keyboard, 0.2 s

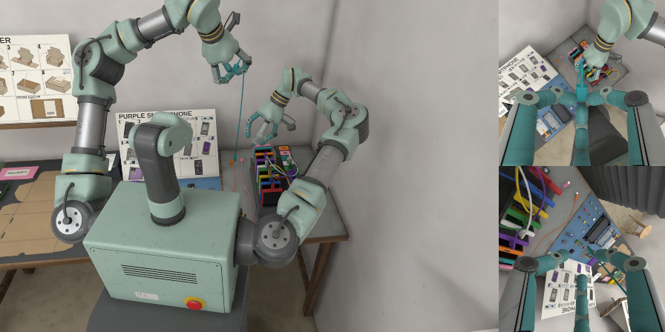R 31 666 908, -47 87 -18, -83 -50 -26, 44, tips 0 -30 147, 26 15 147, -26 15 147. L -39 397 841, 28 86 42, 96 -25 -12, 12, tips 0 16 133, 14 -9 133, -9 -5 130. Base. Camera 1002, 1 66 75, 100 -2 0

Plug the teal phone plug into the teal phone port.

R> a2 r1 L> a2 w1 x12
